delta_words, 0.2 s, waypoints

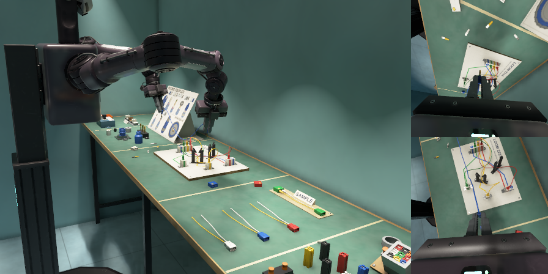R 13 314 1326, -13 90 42, 95 0 30, 7. L -212 313 1714, 30 90 -32, 73 0 68, 7. Base. Camera 526, 0 25 97, 100 -2 0

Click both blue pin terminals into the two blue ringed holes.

R right 45 down 1 away 24 ccw 3 close 7 L right 24 down 1 away 11 ccw 3 close 7 B500500500
